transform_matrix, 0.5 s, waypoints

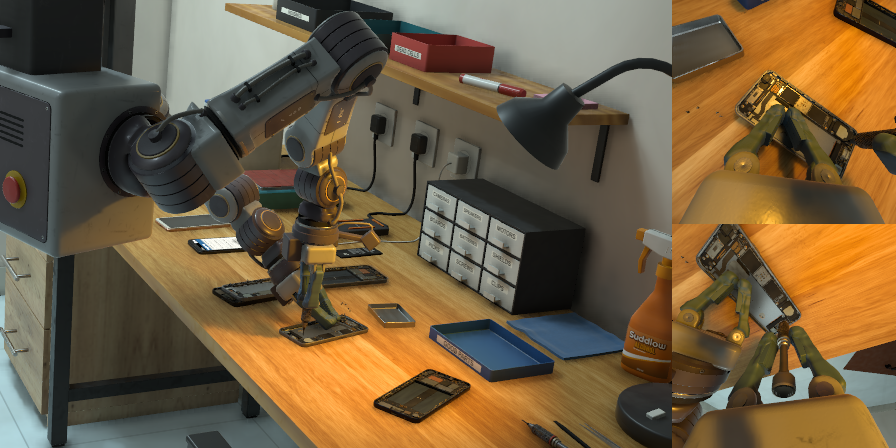R 351 -193 74, 0 0 -100, -50 -87 0, 12. L 422 -180 15, 21 -74 -64, -96 -27 0, 0. Base. Camera -850 -1219 688, 74 61 -30, 66 -75 11
right matrix: 0.869 -0.495 0.004 0.351 -0.495 -0.869 -0.002 -0.193 0.004 0.000 -1.000 0.074; gripper: 0.012
left matrix: 0.169 -0.964 0.205 0.422 -0.614 -0.266 -0.743 -0.180 0.771 0.000 -0.637 0.015; gripper: 0.000
base: 0.000 0.000 0.000

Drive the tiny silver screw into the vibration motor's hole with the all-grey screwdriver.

right matrix: 0.685 0.728 0.001 0.352 0.728 -0.685 0.004 -0.190 0.004 -0.002 -1.000 0.074; gripper: 0.000
left matrix: 0.172 -0.964 0.203 0.420 -0.619 -0.266 -0.739 -0.180 0.766 0.001 -0.643 0.011
